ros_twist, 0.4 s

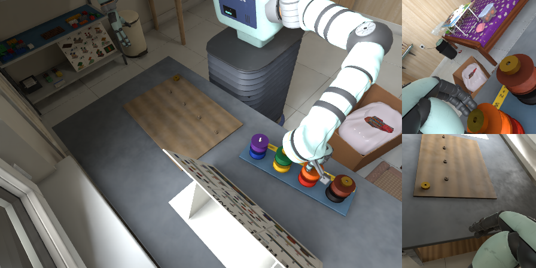R 423 -366 901, -45 -3 -89, 64 69 -34, 81, tips 13 -10 103, 18 89 104, 3 90 105. L 416 553 849, 0 0 -100, 99 -15 0, 34, tips 12 -16 104, 20 -62 105, 5 -63 105. Base. Camera 873 617 1500, -38 -47 -80, -72 70 -7

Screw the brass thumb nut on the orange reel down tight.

right_twist: {linear: {x: 0.000, y: 0.000, z: 0.000}, angular: {x: 0.00, y: 0.00, z: 0.00}}
right_gripper: {position: 0.081}
right_thumb: {thumb_x: 0.000, thumb_y: 0.000, thumb_z: 0.000}
right_index: {index_x: 0.000, index_y: 0.000, index_z: 0.000}
right_middle: {middle_x: 0.000, middle_y: 0.000, middle_z: 0.000}
left_twist: {linear: {x: 0.004, y: 0.003, z: -0.002}, angular: {x: 0.01, y: -0.02, z: 1.91}}
left_gripper: {position: 0.034}
left_thumb: {thumb_x: 0.000, thumb_y: 0.000, thumb_z: 0.000}
left_index: {index_x: 0.000, index_y: 0.000, index_z: 0.000}
left_middle: {middle_x: 0.000, middle_y: 0.000, middle_z: 0.000}
cmd_vel: {linear: {x: 0.000, y: 0.000}, angular: {z: 0.000}}
